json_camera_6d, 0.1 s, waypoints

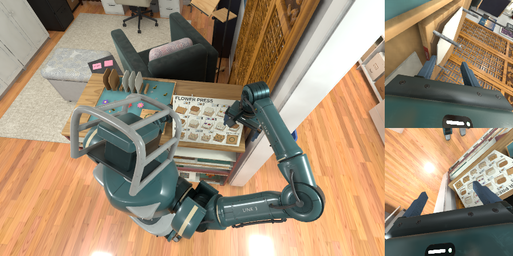R 181 7 737, -1 52 85, -81 -51 30, 110. L -82 -134 1284, 63 -44 64, 6 -80 -60, 60. Base. Camera 1952, 1 -52 -85
{"right": {"position": [0.181, 0.007, 0.737], "rotation": [-0.587, 0.687, -0.428, -0.810, -0.507, 0.297], "gripper": 0.110}, "left": {"position": [-0.082, -0.134, 1.284], "rotation": [-0.776, -0.416, 0.475, 0.061, -0.798, -0.599], "gripper": 0.060}, "base": [0.000, 0.000, 0.000]}

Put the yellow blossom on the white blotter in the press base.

{"right": {"position": [0.181, 0.008, 0.737], "rotation": [-0.587, 0.687, -0.428, -0.810, -0.507, 0.297], "gripper": 0.110}, "left": {"position": [-0.083, -0.129, 1.282], "rotation": [-0.773, -0.424, 0.473, 0.069, -0.796, -0.601], "gripper": 0.060}, "base": [0.000, 0.000, 0.000]}
